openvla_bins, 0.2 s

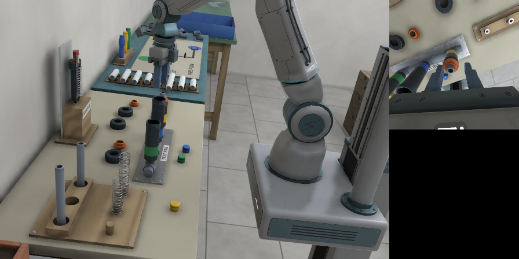R -109 -152 1316, -12 89 44, 36 -38 85, 40. Camera 1469, 12 -89 -44

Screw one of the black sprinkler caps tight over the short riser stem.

107 119 151 129 112 119 157
